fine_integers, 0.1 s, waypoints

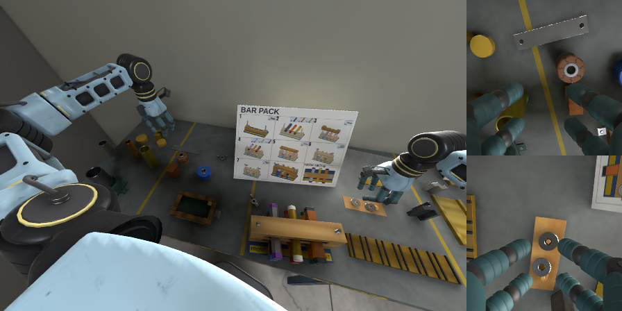R 548 -241 106, -1 1 -100, 92 40 0, 23, tips 18 -20 131, 19 20 131, -19 19 131, -19 -20 131. L 401 511 180, 0 0 -100, 1 -100 0, 38, tips 19 27 131, 19 -26 131, -19 -27 131, -19 27 132. Base. Head 29 50. Camera 121 38 579, 56 31 -76, 48 -88 0
54809,-24082,10643,-17187,-26145,-89,2303,1845,-1965,13111,1857,1958,13087,-1857,1934,13075,-1857,-1952,13082,40105,51082,18042,-31393,-101,-67,3770,1865,2746,13068,1857,-2644,13093,-1857,-2705,13118,-1857,2749,13152,0,0,0,5042,8668

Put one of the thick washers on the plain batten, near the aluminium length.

55729,-24863,6558,-17267,-26297,-3,2298,1846,-2060,13119,1857,1913,13105,-1857,1965,13084,-1857,-1910,13100,40108,51111,18039,-31393,-102,-61,3819,1865,2767,13072,1857,-2681,13100,-1857,-2742,13124,-1857,2739,13159,1,67,-2,5042,8667
